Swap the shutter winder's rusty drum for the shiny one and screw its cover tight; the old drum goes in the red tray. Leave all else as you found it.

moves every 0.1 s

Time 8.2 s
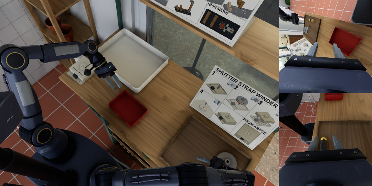C562 R567763289437565542557503582050e541678264 L474726378553567448440573533051e382654371

R518521463503509499500 L534502487500515481500
R511514475502506499500 L522501492500510486500
R504506488501503499500 L509500497
L501499499500501497500
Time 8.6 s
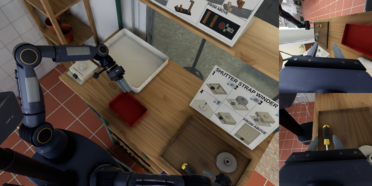C562 R572770277442564550565500576050e544686258 L485727374556555438463583541051e387661380

hold
R499499500
hold
hold
R498498499
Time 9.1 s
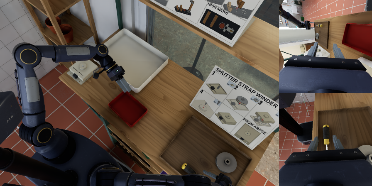C562 R573770277442564550565500576050e544686258 L485727374556555438463584541051e387661380

L497499500
R498498500
hold
hold
hold
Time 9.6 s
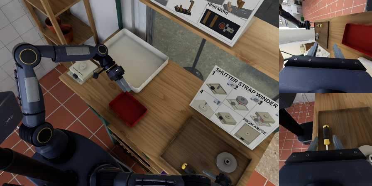C562 R572770277442564550565500576050e544685258 L485727374556555438463583541051e387661380

R495505503
R491512507500501500500
R486520512
R483525514500502500500
